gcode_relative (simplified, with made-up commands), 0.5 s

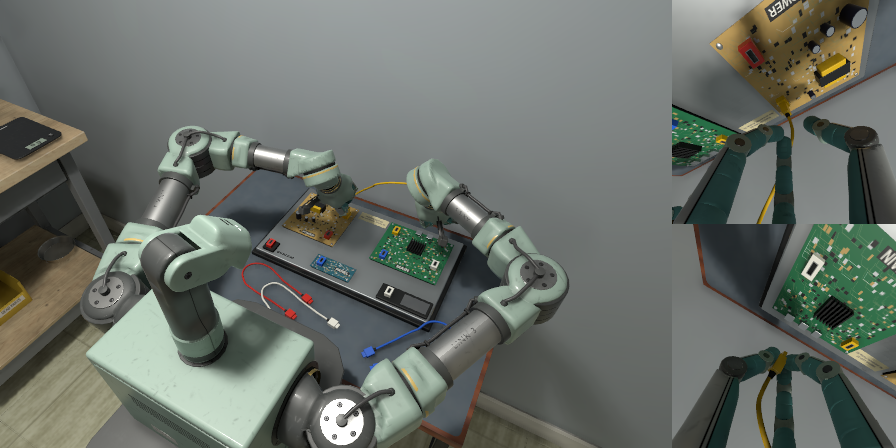R 643 -176 986, 53 -6 -85, 1 100 -6, 5, tips 0 -14 149, 2 6 145, -9 5 147. L 606 69 964, 54 0 -84, 1 100 1, 18, tips 0 34 147, 8 -4 147, -7 -4 147. Base. Camera -172 -312 1744, 63 33 -71, 47 -88 1

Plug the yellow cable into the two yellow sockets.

T1 G91 G1 X0.1 Y-0.5 Z0.7 A0.0 B0.0 C0.0 S24.1
T2 G91 G1 X0.9 Y0.2 Z-2.9 A0.0 B0.0 C0.0 S17.0
